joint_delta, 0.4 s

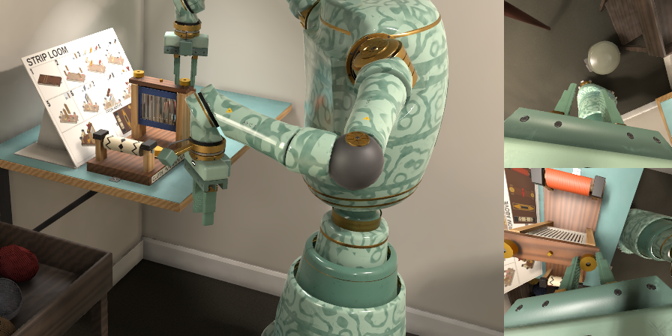R joints -34 135 37 120 132 -73 -8, 429 -252 210, 1 0 -100, -99 11 -1, 29. L joints 65 66 -60 116 116 -116 100, 431 325 124, 0 0 -100, 25 -97 0, 43. Torso joints 290. Base. Camera 568 1489 741, -17 -90 -40, -98 16 7

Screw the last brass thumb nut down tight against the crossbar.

R497499498498501504972515 L499500500499499500499500 B500500500
